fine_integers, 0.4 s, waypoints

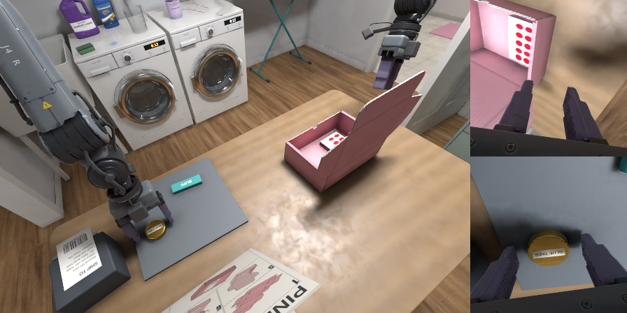R 328 -523 892, 21 1 -98, -5 100 0, 79. L 352 214 1021, 28 -39 -88, -4 91 -42, 40. Base. Camera 658 -411 1418, -60 26 -76, 49 87 -9
32801,-52272,89186,-773,29293,63,7926,35180,21392,102094,-1472,28085,-6101,4005,0,0,0

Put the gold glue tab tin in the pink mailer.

32734,-52294,88678,-757,29298,27,7474,35227,21324,102065,-1470,28076,-6118,4005,9,2,0
